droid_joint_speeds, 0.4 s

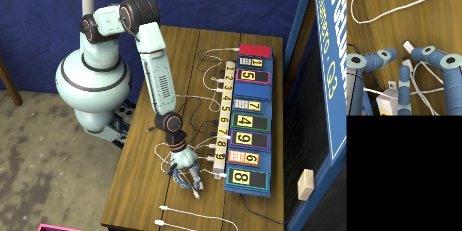R joints 68 43 99 92 10 93, 230 -615 53, 26 -51 -82, -33 75 -57, 23, tips 0 -20 146, 17 10 146, -17 10 146. Torso joints 243. Base. Camera 81 -1226 1232, 8 61 -78, 99 -15 -1

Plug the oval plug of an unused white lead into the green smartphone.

[0.10, 0.27, -0.34, -0.35, 0.35, 0.28, 0.87, 0.000, 0.000, 0.000, -0.003, 0.000, 0.001, 0.003, -0.002, 0.000, 0.000, 0.000, 0.000, 0.000]
